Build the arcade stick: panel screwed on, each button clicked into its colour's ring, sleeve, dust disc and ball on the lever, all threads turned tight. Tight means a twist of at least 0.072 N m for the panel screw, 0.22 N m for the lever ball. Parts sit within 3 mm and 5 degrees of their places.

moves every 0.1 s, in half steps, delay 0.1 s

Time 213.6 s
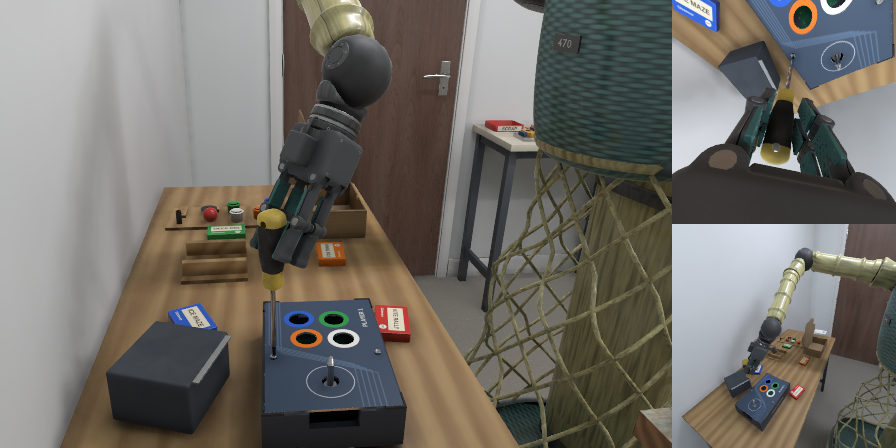C523 R486567397465586462572499430032e484453519

R514448501500488500500e504468520
R530454505500476500500e504466526
R555476509500452500500e501474532
R579500513500432500500e499484532
R589512514500422500500e500486526
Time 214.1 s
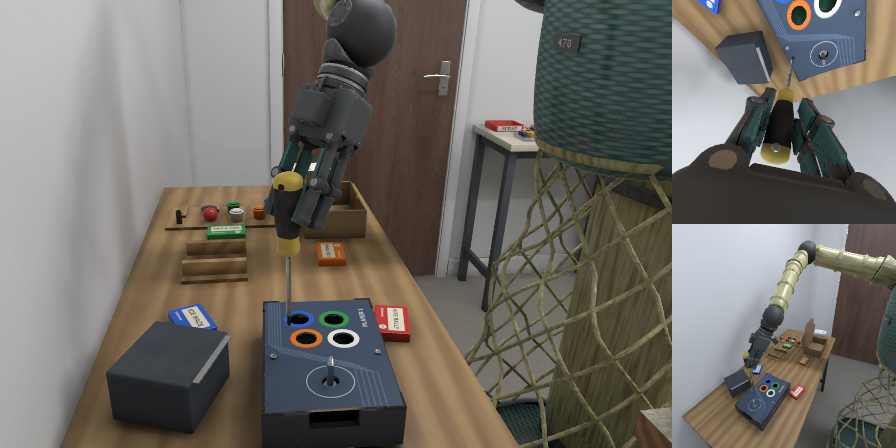C523 R495558399476586455587499451032e485446526

R589516514500422498500e505480510
R579518513500432498500e506482499
R567522512500442500500e505488490
R543526508500462500500e501504486
R522532504500480498500e497516488
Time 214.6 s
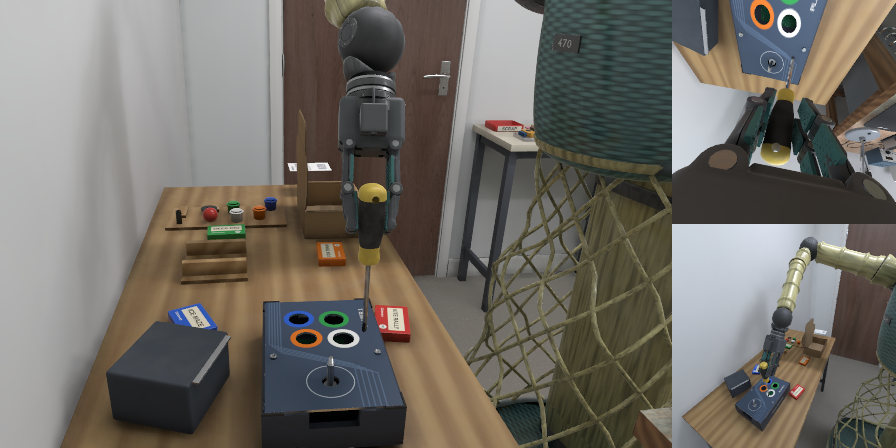C523 R515562403506585448599499511032e485443526

R508524501e497516492
R502508500502498500500e498508496
Re500502500
hold
R502500500
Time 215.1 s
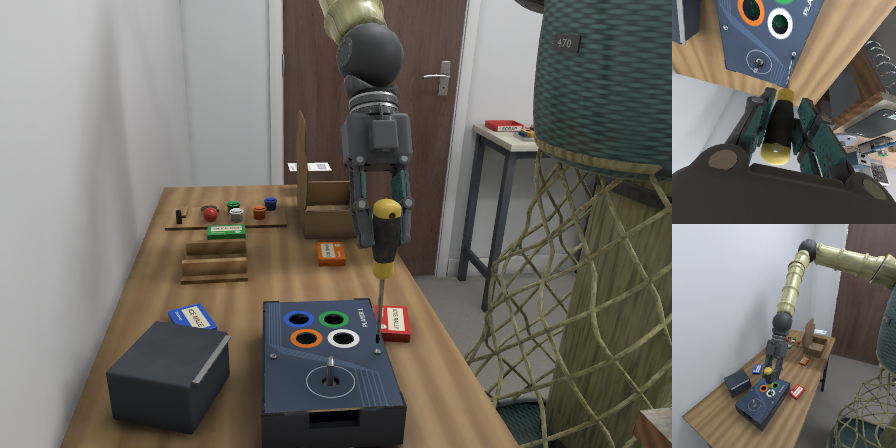C523 R517566403509586450599499516032e485445525

hold
hold
hold
R502508500
R504514500498500502500
R502514500
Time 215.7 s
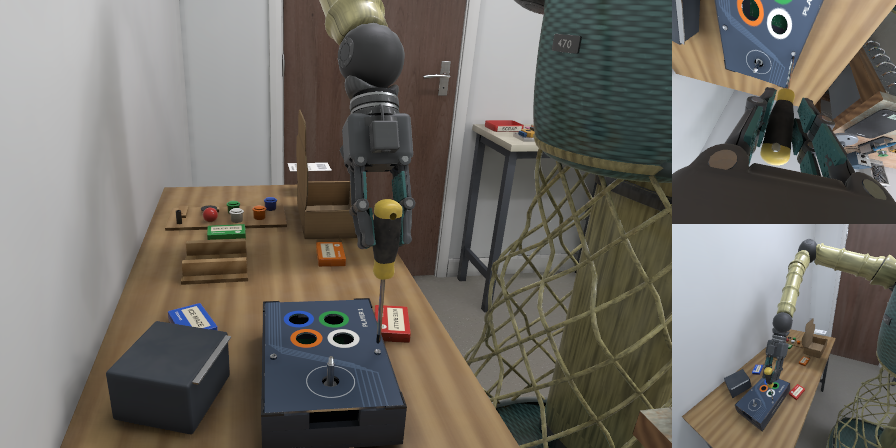C523 R517567403509586450599499516032e485446524

R500510502
R500510502
R500508500500502500500
R504506500502516500500
R506506501502530500500
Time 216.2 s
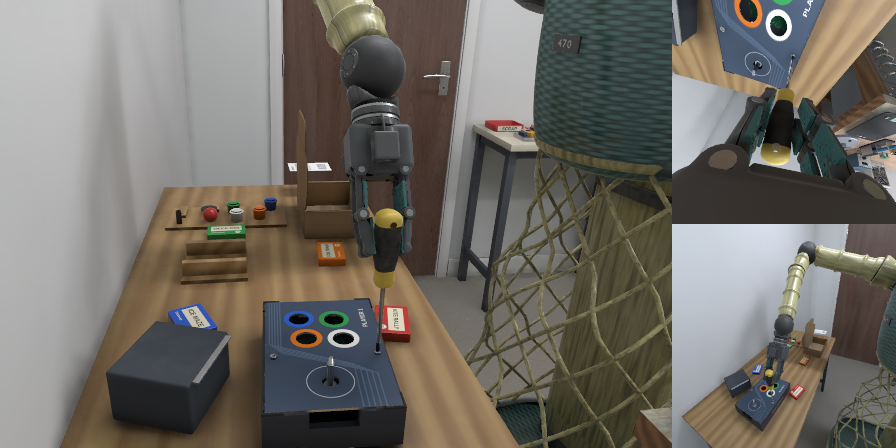C523 R517569403508585448599500514032e484448525

R506506501502536498500
R506506501500538498500
R506506499500540498500
R506506499500540498500
R506506497500538496500
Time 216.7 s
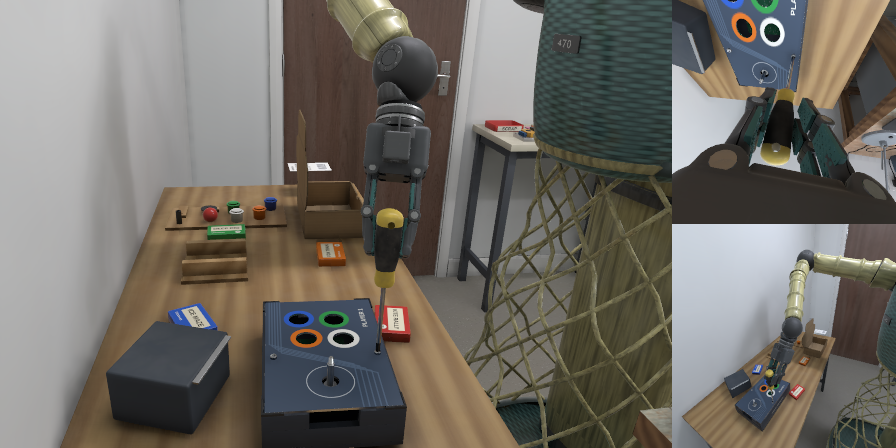C523 R519569403489585449598501479032e481460526

R504506496500538496500
R506504497500538498500e498532480
R506504497500538498500
R506504497500540498500
R506504495500540496500
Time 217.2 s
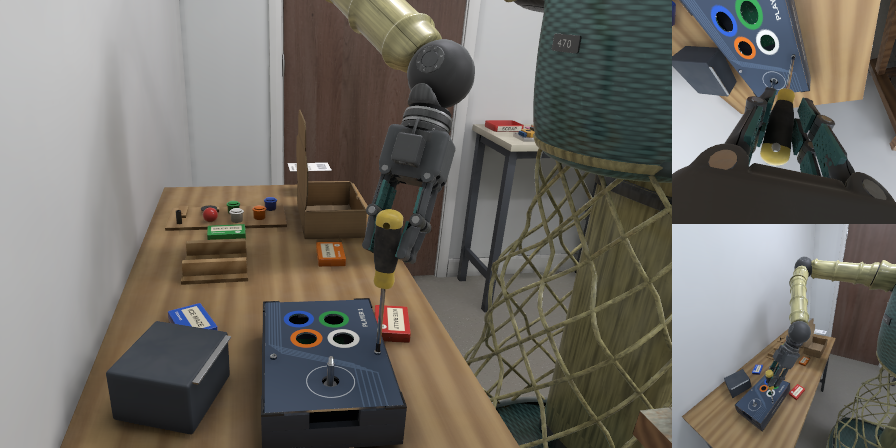C523 R520570403472585456585500447032e482466519

R506504495498540498500
R506504497498536498500
R504504496498524496500
R500502498498510496500
hold
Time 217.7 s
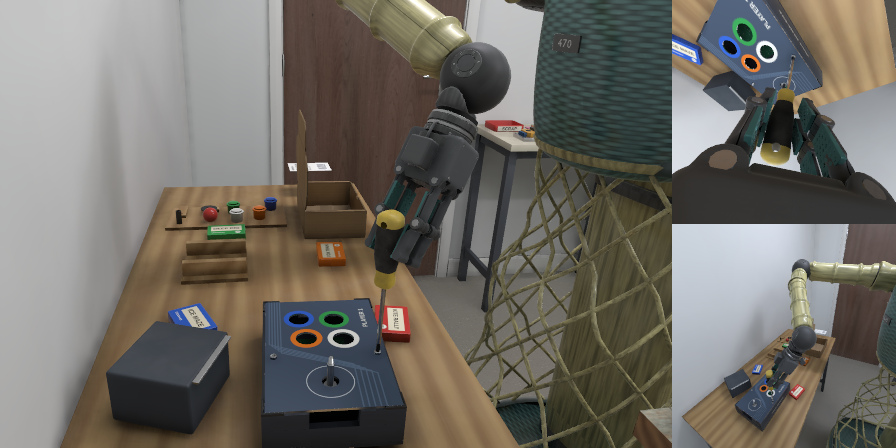C523 R521570402461585466566501425032e483469512

hold
R504504496498518498500e501518488
R504504494498532498500
R507502493500538498500
R505502492498540498500
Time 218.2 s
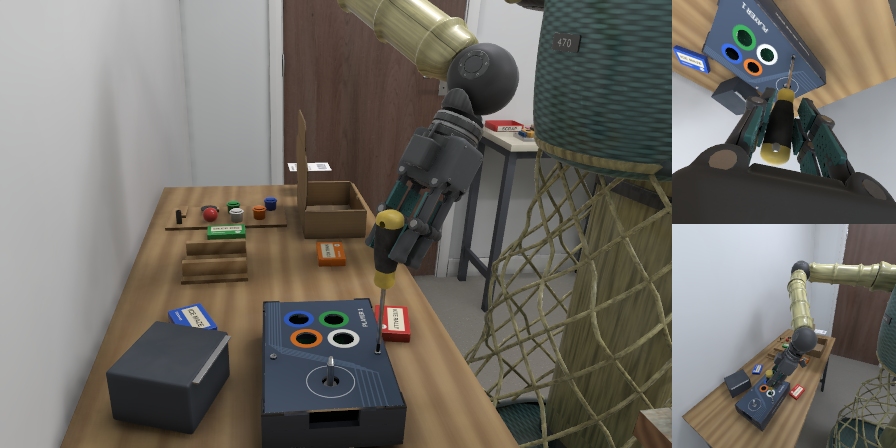C523 R522570401456585472555501417032e485471506

R504502494496542498500e509528469
R503502494496542498500
R503502494496540498500
R503502492496542498500
R503502492496542500500e513528467
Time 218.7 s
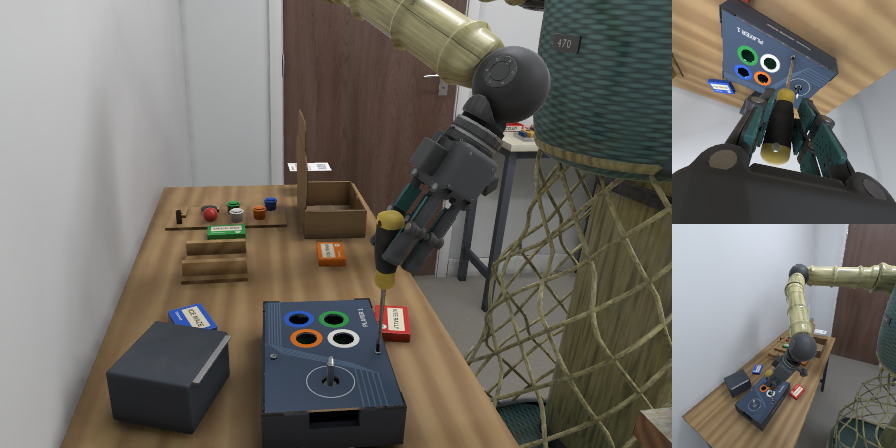C523 R522570400449585489522500403032e488476497

R503502492496542500500e510532473
R501502494496542498500
R501502494496542498500
R501502494496542500500
R501502492496542500500e510528479
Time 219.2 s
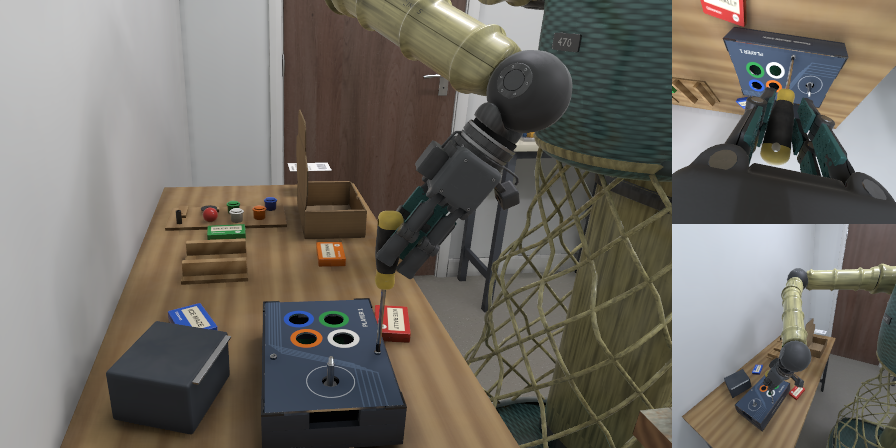C523 R522570398448585507487500401032e492481489

R499502492496542500500e510530481
R499502494496540500500e507526487
R500502496496526500500
R500502498
hold
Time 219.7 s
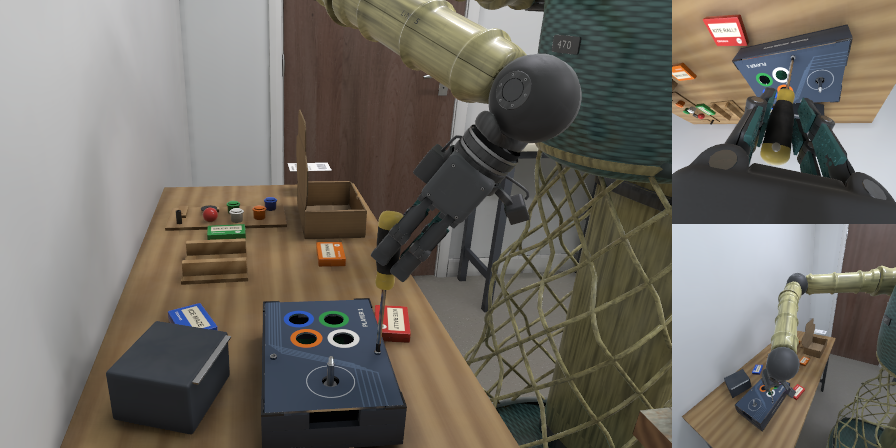C523 R522570397452585521461500408032e494485485

hold
R500490500496500498500
R500476500498496498500
R500454500498496500500e502440498
R501444506502494500500e504424498
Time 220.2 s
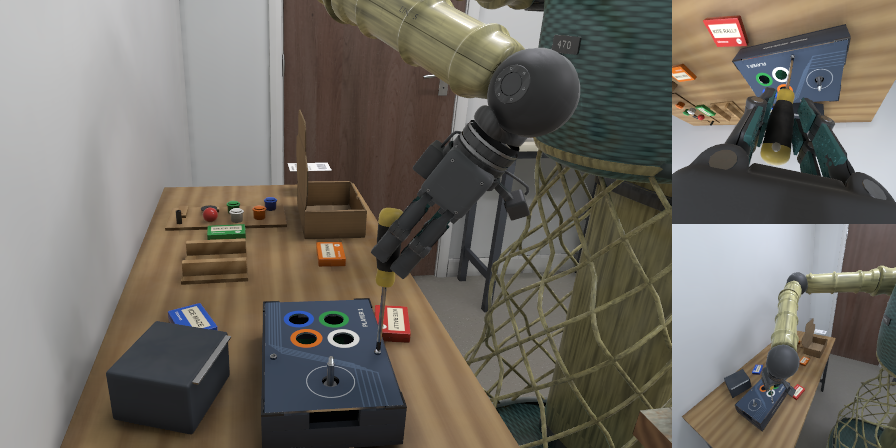C523 R522567397452586519462500407032e493479486

R500446526512478499500
R497460554526458496500
R493474584539438495500e484444547
R493490602549424494500e483444555
R495498610553418494500e487442555
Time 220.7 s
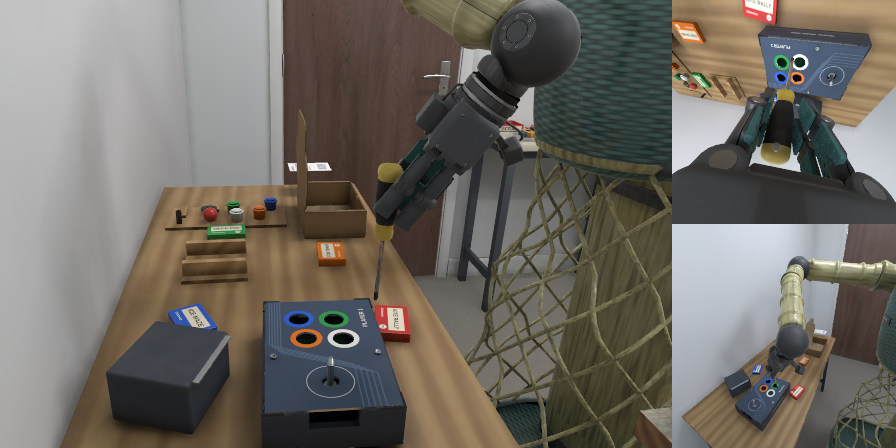C523 R521556411447583518499520402032e490462496

R495500610557418495500e492442551
R493504608561420495500e494442548
R493512606563420495500e501446536
R494530598566420498500e507456515
R497552586568420498500e513472489
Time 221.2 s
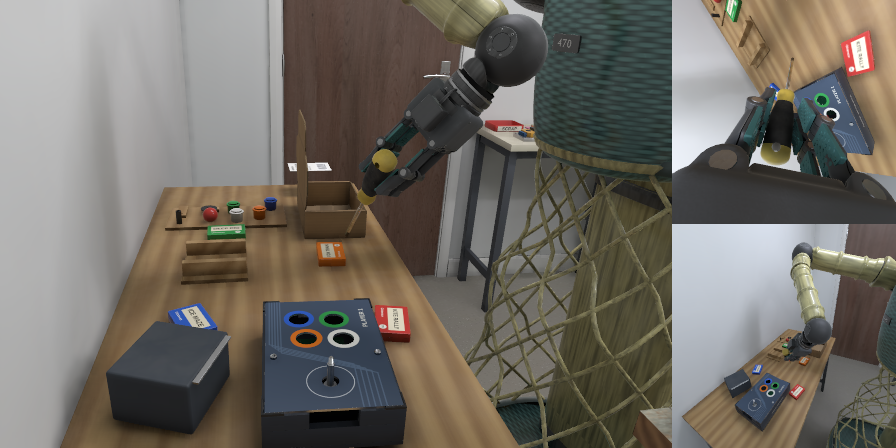C523 R519558439437576515562561451032e489448506

R496572572570422498500e517490463
R497584562570426498500e521504444
R497590558570428498500e526514428
R497592556572430498500e531524418
R497590556572432498500e524546428
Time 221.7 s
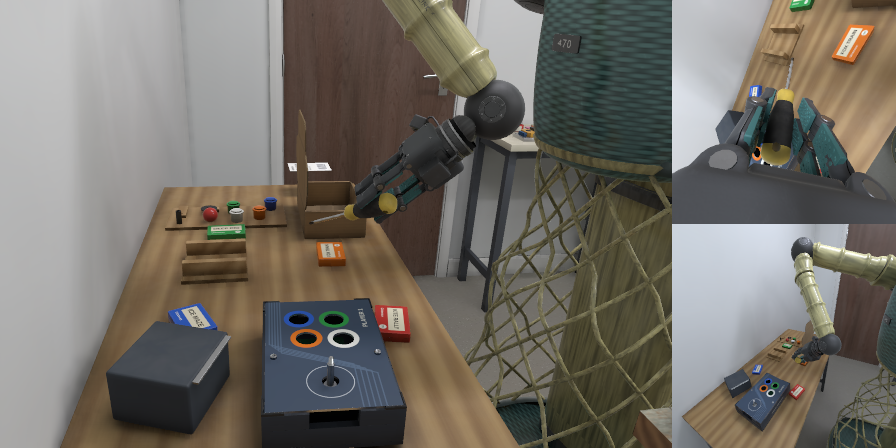C523 R517579458427567512565563543032e496449491

R499592554574434500500e529560420
R497592554574436500500e531566420
R500588552572440502500e510588453
R501576540556454501500e502590476
R499566530538470501500e495578492
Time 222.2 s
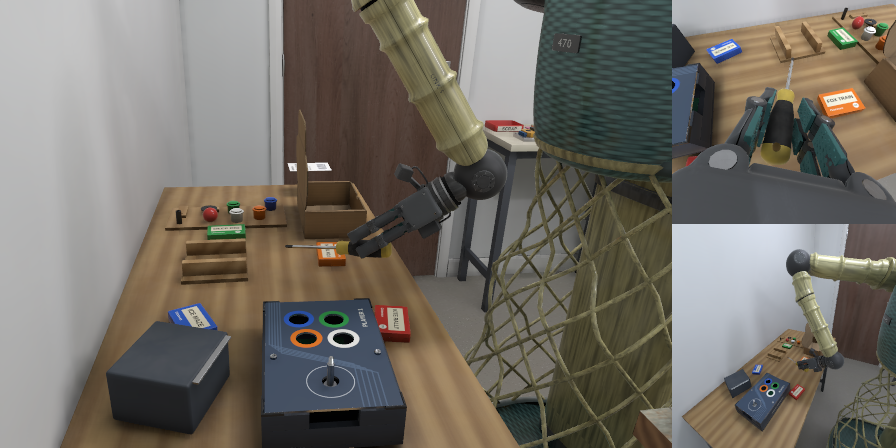C523 R517604472419558509520513597032e500469476

R499552514520484500500e485568515
R502544504e483556515
R502534500e498540504
R502524498e500526496
R502512498500500500500e498516500
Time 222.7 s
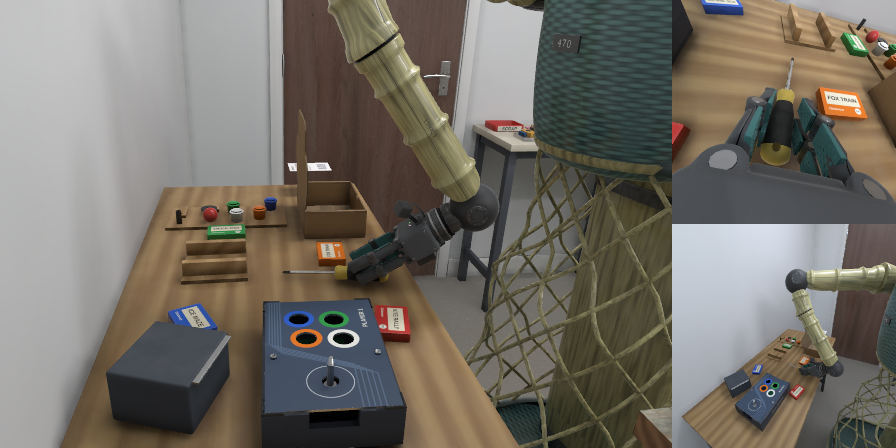C523 R516616475418557508509500600032e498482477

hold
hold
hold
R500500500500500500516
hold
